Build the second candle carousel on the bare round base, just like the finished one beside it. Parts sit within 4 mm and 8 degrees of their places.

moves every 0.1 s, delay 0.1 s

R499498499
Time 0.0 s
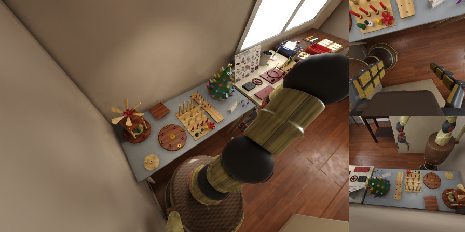C557 R625692350499600499593501537132e574546299

B500498500
B500494500
B501488500
B502481500
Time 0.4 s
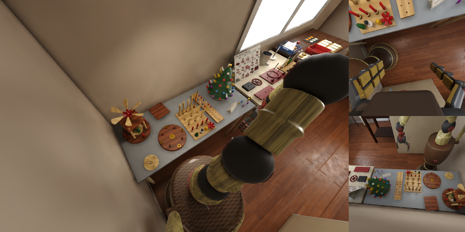C557 R625691350499600499593501537132e575546299

B502474500
R501499499 B503467500
B503462501
B504457501
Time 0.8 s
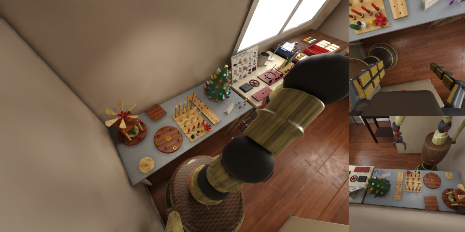C557 R626692350499600499593501537132e576547300

B504452501
B504448500
B504444500
B505441500
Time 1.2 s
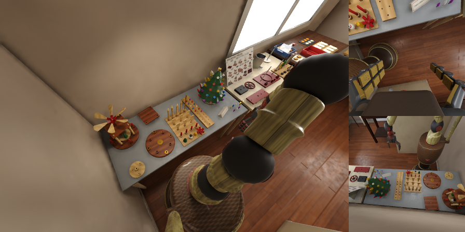C557 R626692350499600499593501537132e575547299

B505438501
B505436501
B505435501
B505435500
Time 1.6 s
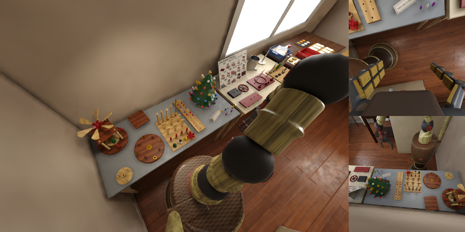C557 R625692350499600499593501537132e575547299

B505436500
B505437500
B505438501
B505440501
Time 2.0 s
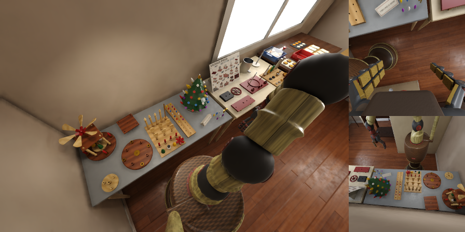C557 R625692350499600499593501537132e574546299

B505444501
B505448500
B504452500
B503456500
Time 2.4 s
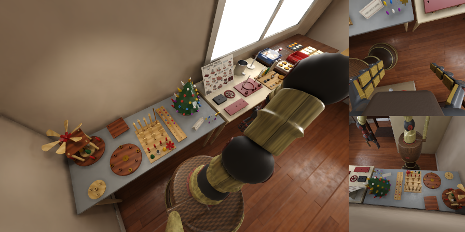C557 R625692350499600499593501537132e573546299

B503462501
B503468500
B502474500
B501480500
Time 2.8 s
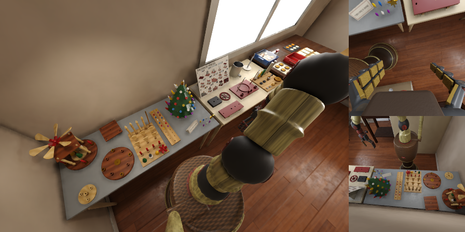C557 R624692349499600499593501537132e573546298

B501486501
B501493500
hold
hold
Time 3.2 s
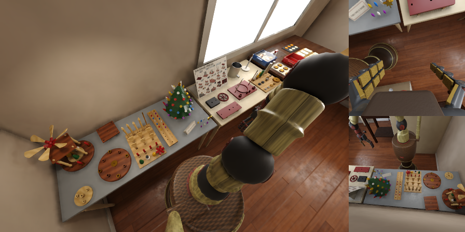C557 R624692349499600499593501537132e573546298

hold
hold
hold
R500499499
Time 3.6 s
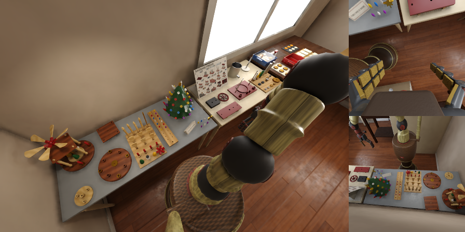C557 R625692350499600499593501537132e575546299

R499502499e501504501
R499507498e501510501
R499513498e501517501
R499518499e501521501
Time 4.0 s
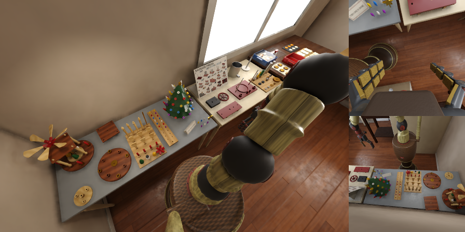C557 R625692350499600499593501537132e575546299

R499523499e502524503
R500526499e504526504
R500524499e503525503
R500520499e501523501
